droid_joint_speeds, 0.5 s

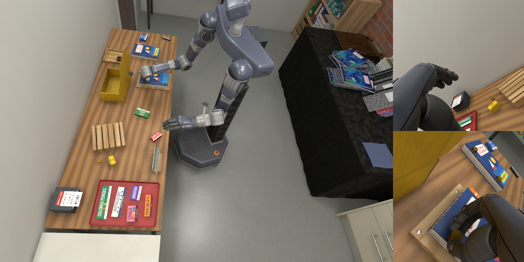R joints 23 25 -36 72 -22 -104 104, 470 -316 53, -1 -1 -100, -13 -99 1, 13, tips 16 33 124, 24 60 125, 5 61 125, -10 43 56, -22 41 51. L joints 29 9 17 127 54 -85 -39, 439 299 330, 56 -14 -82, -79 20 -57, 96, tips 15 12 123, 21 -106 124, 4 -106 125, -13 -107 122, -28 -104 102. Torso joints 666. Base. Camera 673 878 1322, -29 -45 -85, -93 34 14

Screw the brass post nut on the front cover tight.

[0.24, -0.22, -0.13, 0.29, -0.13, 0.32, -0.55, 0.82, -0.007, -0.030, 0.007, 0.003, 0.017, 0.003, 0.000, 0.017, 0.005, 0.000, 0.000, 0.000, 0.000, 0.000, 0.000, 0.00, 0.00, 0.00, 0.00, 0.00, 0.00, 0.00, 0.00, 0.000, 0.000, 0.000, 0.000, 0.000, 0.000, 0.000, 0.000, 0.000, 0.000, 0.000, 0.000, 0.000, 0.000, 0.000, 0.000, 0.000, 0.000, 0.000]
